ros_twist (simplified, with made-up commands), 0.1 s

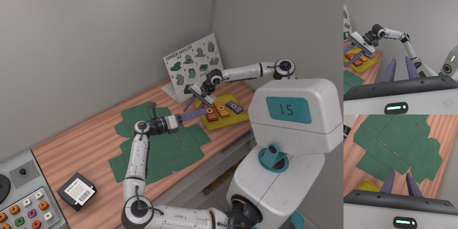R 567 -152 115, 29 36 -89, 93 11 34, 40. L 396 -11 356, -34 -94 -8, -64 16 75, 34. Base. Camera 2 571 1108, 47 -48 -74, -72 -69 0

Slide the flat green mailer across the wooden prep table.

right_twist: {linear: {x: 0.000, y: 0.000, z: 0.000}, angular: {x: 0.00, y: 0.00, z: 0.00}}
right_gripper: {position: 0.040}
left_twist: {linear: {x: 0.287, y: 0.029, z: -0.031}, angular: {x: -0.37, y: 2.48, z: 0.76}}
left_gripper: {position: 0.034}
cmd_vel: {linear: {x: 0.000, y: 0.000}, angular: {z: 0.00}}
